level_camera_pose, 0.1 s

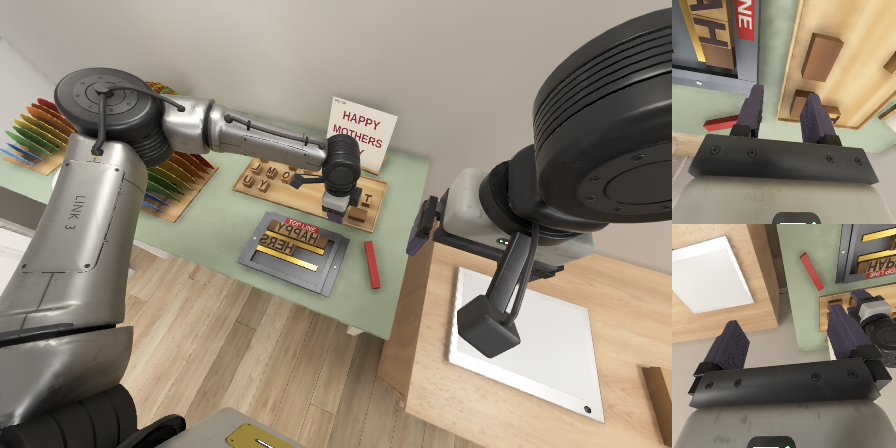R 146 248 94, 0 100 0, -93 0 36, 94. L 9 491 304, -1 100 -1, 34 1 94, 45. Camera 566, 0 88 47, 100 0 0
R536562274500600500407500536094 L502623326499600499534501594045

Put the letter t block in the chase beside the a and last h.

L513623334499600500533500594045
